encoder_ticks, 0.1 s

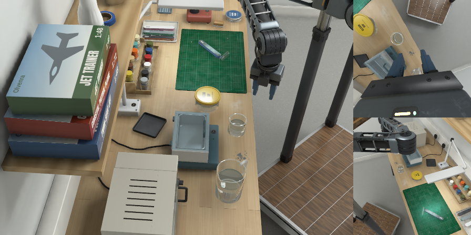R joints 78 93 -95 137 93 -91 33, 618 -114 260, -12 -5 -99, -43 90 0, 44. Torso joints 400. Camera 1566 522 1245, -47 -53 -71, -75 66 1
2936,3108,969,3606,3107,1015,2429,44,400

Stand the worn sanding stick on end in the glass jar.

3008,3112,921,3607,3071,1005,2267,44,403
